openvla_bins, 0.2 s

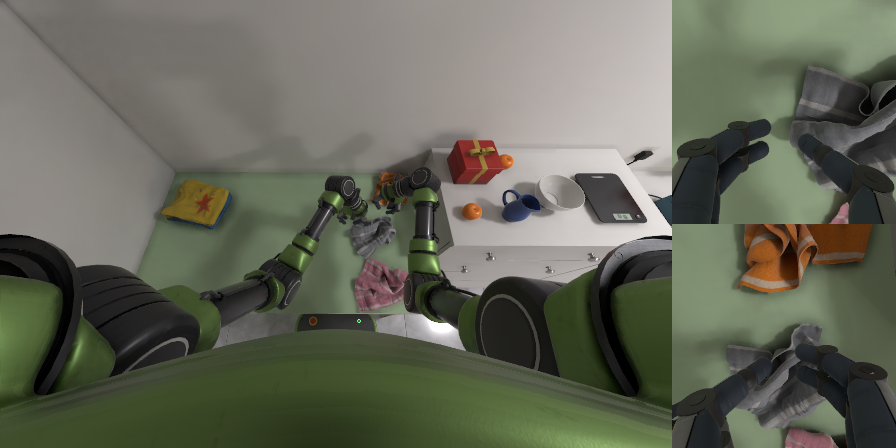R 196 -65 916, -8 39 92, 97 25 -2, 21, tips 0 -20 146, 12 19 147, -12 18 146. L 58 -12 917, -10 38 92, 96 28 -1, 25, tips 0 22 146, 12 -20 146, -12 -21 147. Base. Head 0 64. Camera 1683, 0 -43 -90

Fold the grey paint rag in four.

141 135 140 123 134 128 45 128 128 128 128 128 128 128 128 128 146 119 139 122 142 138 52 128 128 128 128 128 128 128 128 128 128 128 128 128 128
